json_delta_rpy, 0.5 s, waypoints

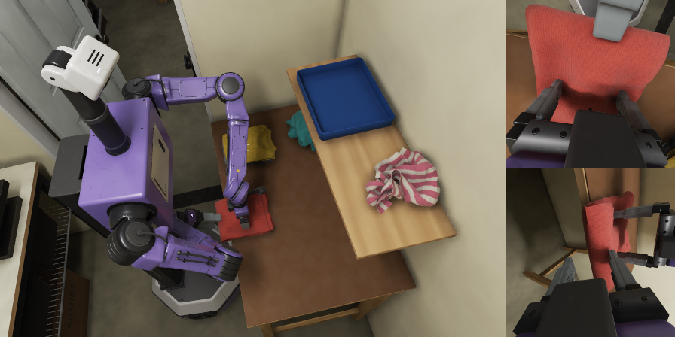R 216 -39 12, 85 7 -53, 53 4 85, 60. L 330 -31 23, 0 0 -100, -8 100 0, 94. Base. Camera 404 -574 1223, -1 53 -85, 99 -12 -8

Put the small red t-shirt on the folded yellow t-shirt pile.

{"right": {"position": {"x": 33.8, "y": 1.0, "z": 4.7}, "rotation": {"roll": 0.2, "pitch": 0.4, "yaw": 0.0}}, "left": {"position": {"x": -0.5, "y": 0.3, "z": -2.2}, "rotation": {"roll": -0.2, "pitch": 0.2, "yaw": 0.1}}}
